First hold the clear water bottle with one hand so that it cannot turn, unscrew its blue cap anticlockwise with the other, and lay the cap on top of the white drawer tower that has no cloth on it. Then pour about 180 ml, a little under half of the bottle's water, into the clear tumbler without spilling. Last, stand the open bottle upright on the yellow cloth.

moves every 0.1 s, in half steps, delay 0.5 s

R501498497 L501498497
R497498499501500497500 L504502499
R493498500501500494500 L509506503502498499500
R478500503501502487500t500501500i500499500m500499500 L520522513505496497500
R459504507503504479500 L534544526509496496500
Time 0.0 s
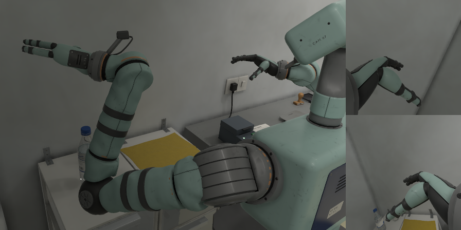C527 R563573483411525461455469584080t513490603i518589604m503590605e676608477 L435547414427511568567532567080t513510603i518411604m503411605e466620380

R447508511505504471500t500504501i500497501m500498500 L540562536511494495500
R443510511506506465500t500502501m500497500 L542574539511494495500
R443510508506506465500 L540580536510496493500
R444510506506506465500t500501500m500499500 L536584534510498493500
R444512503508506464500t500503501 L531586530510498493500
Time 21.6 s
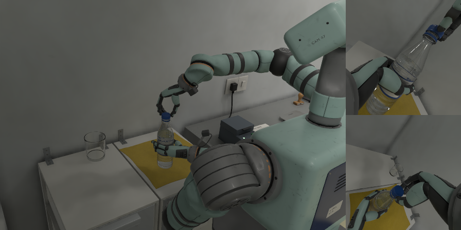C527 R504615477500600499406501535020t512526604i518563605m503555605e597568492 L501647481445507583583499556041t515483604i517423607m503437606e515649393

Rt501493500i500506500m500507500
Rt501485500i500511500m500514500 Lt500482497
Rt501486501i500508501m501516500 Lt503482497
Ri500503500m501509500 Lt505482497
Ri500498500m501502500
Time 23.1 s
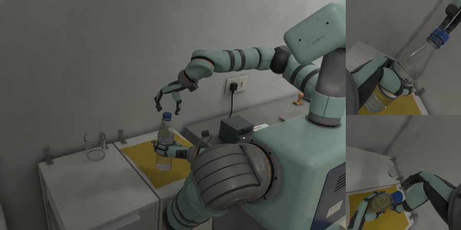C527 R504609477500600499407500536050t513508605i518571605m503571605e597565491 L501647481444507583583500556041t510484604i518424607m503437606e515649393

R499496496502570499500 Lt504481496i499507501
R502496496500570500500
R503496498500570500500
R503498498502568499500
R502498496502568499500
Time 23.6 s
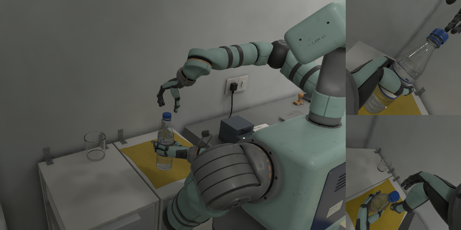C527 R504608477500600499440501580050t513508605i518571605m503571605e590558486 L501647482444507583583500556041t511484604i518424607m503437606e515649393

R501496497502570499500e452504452
R501496497502568499500
R502496496500562500500
R503494498501538502500
R503498498
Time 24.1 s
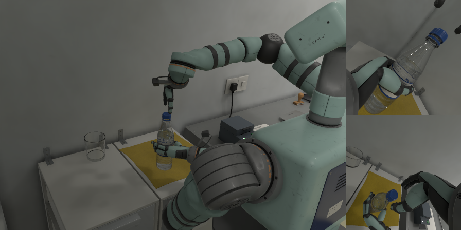C527 R504608477499600499496501600050t513508605i518571605m503571605e577553474 L501647481444507583583500556041t512484604i517423607m503437606e515649393

R504498499502502499500
hold
hold
hold
R502502499
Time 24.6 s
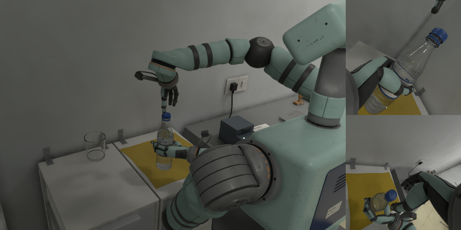C527 R504608476499600500539500592050t513508605i518571605m503571605e569554465 L501647481444507583583500556041t512484604i517423607m503437606e515649393

R500508500497500499500t500506500i500496500m500498500
R498518504493500497500t500502500i500498500
R499528506492500495500t500506500i500496500m500498500
R501528504t501517497i500489498m500493499
R501522502t500502500i500497500m500496500
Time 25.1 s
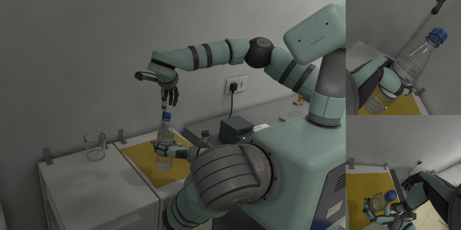C527 R504609477499600500539500592050t513508605i518571605m503571605e569555465 L501647481444507583583500556041t512484604i517423607m503437606e515649393

R502514499t500506499i500495500m500496500
R503506498500500500500t499492501i500504501m500500501 Lt504482497
Rt500495500
Ri500503500
Rt500503500i500496500m500497500
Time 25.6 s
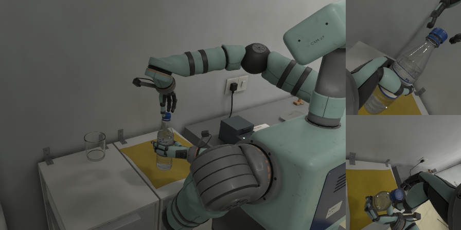C527 R503616478502600496539503592033t513519604i518563605m503565605e567560465 L501647481444507583583500556041t512484604i517423607m503437606e515649393

Rt500505500m500495500
Ri500495500m500495500
Rt500504500i500495500m500495500
Rt500504500i500495500m500495500
Rt500501500i500495500m500495500
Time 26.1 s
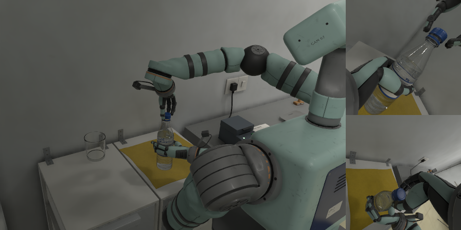C527 R503617478502600496539503592038t513514604i518565605m503565605e567560465 L501647481444507583583500556041t512484604i517423607m503437606e515649393

Rt500499500i500500499m500495500
Rt500506499i500495499m500498499
Rt501520495i499487497m500495498
Rt503532489i499480494m500492496
Rt502525492i499484495m500493497
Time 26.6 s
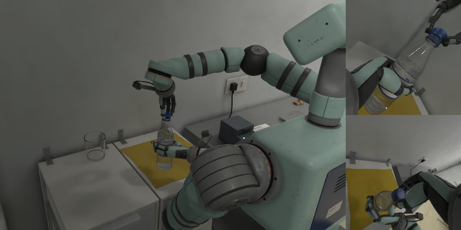C527 R503617478502600496539503592027t513518605i518559606m503557606e567560465 L501647481444507583583500556041t512484604i517423607m503437606e515649393

Rt503525492i500482494m501492497
Rm501492497
hold
hold
R503498498498476501500t502521493i498485495m500493497
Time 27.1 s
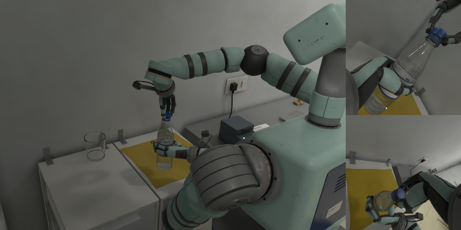C527 R503617478502600496539503592024t512520604i517557606m503556605e567560465 L501647481444507583583500556041t513484604i517423607m503437606e515649393

R503498498498450501500t502519495i498487496m500494498
R503496498499430503500t502517495i498488496m500495498e548502555
R503496498498414504500t501516496i499489497m500496499 Lt502481496m501510497
R503498498496410505500i499488497m500495499
R503498498496410505500t501518495i500487496
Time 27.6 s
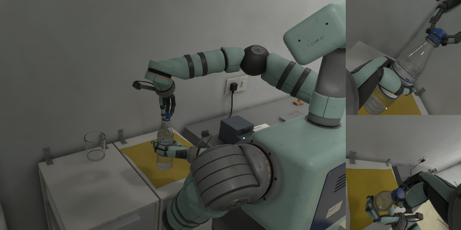C527 R503617478502600496532503595024t513520604i519557606m504556605e568560467 L501647481444507583583500556041t513484604i517423607m503437606e515649393

R502498496498408504500t501519495i500486496m500494498
R502498496498410504500
R503496498498424504500t501518495i499487496e548542538
R503496498498442504500m501495498
R502494499498468504500
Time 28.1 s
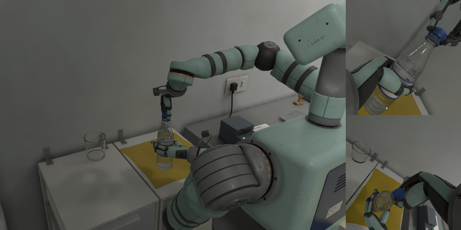C527 R503617478502600496456505589024t514520604i517558606m503556605e583561482 L501647481444507583583500556041t513484604i517423607m503437606e515649393

R501492497
R501488497
R501486497
hold
Rt501517495i500488497
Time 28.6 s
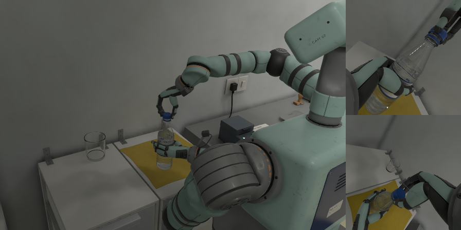C527 R504616478502600496411503546024t513520604i518557605m504556605e595569491 L501647482444507583583500556041t513484604i517423607m504437606e515649393

hold
hold
R501492497t501516496
R499486496t501515496i499489497m500495498
R494482487
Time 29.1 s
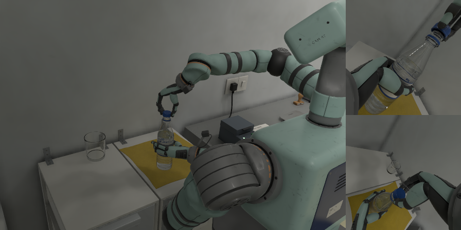C527 R504615478502600496412503547024t513520604i518557605m504556605e595568491 L501647481444507583583500556041t512484604i517423607m504437606e515649393

R486484478t501514497m500496499
R469506460502498499500i499490498
R455534441
R446550432501496502500t501514497
R444558432
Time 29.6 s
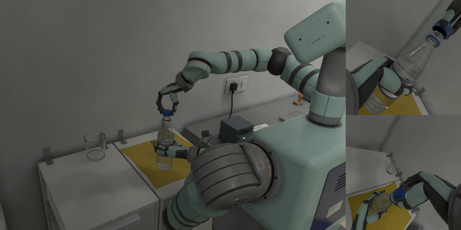C527 R503613477501600496412503547024t513520604i518557606m504556605e594566490 L501647482444507583583500556041t512484604i517423607m504437606e515649393

R447564434501496502500
R451568436504496502500
R455574441
R461582447502496503500e457564452
R466588455502494503500e465570454
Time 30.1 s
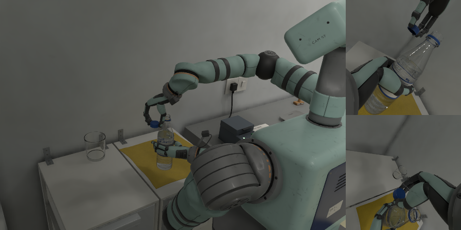C527 R490623462502600496411504545025t513520605i518558606m504556606e580571482 L501647481444507583583500556041t512484604i517423607m504437606e515649393

R474594464
R485594477502496503500e478554459
R494592487502494503500
R501578494501496502500
R503558498501498502500
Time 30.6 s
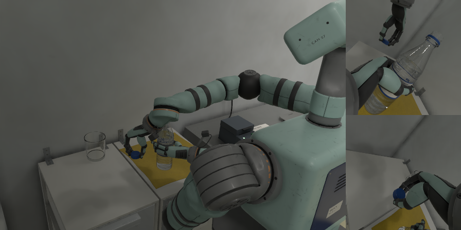C527 R477648447501600498409502541025t513519605i518557606m504556605e566586468 L501647481444507583583500556041t512484604i517423607m504437606e515649393

R504538499
R504524499
R504512499
R503506498t501510498i500493498m500497499
Rt500503500i500497500m500499500
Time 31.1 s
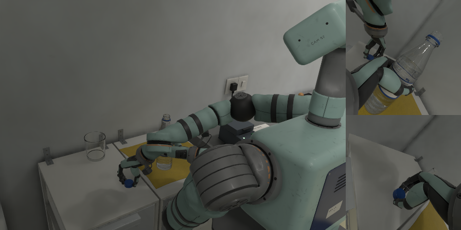C527 R475669444500600500407500538025t513519605i518557606m504556605e563599459 L501647481444507583583500556041t512484604i517423607m504437606e515649393

Rt500499500i500501500m500501500
Rt500499500m500502500
Rt500499500i500502500m500502500
Rt500498500i500503500m500503500
Rt500495500i500507500m500506500
